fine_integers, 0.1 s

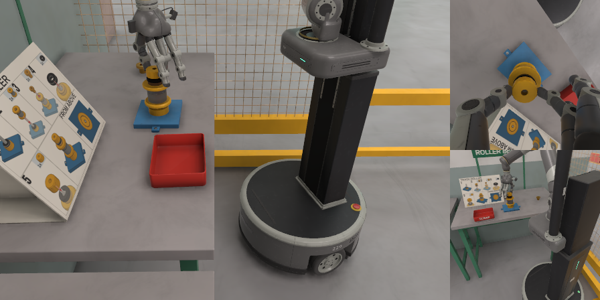R 653 32 1028, 0 0 -100, -40 92 0, 46, tips 0 -36 175, 30 94 176, 0 33 178, -30 95 176. Camera 850 1088 1490, -31 -75 -59, -93 37 1
65302,3240,102766,6460,-30739,-54,4575,0,-3621,17536,3034,9446,17640,0,3283,17796,-3034,9516,17599

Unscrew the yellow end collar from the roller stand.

65215,3207,102809,7331,-30570,-38,4920,0,-3823,17537,3034,9579,17640,0,3544,17793,-3034,9566,17582
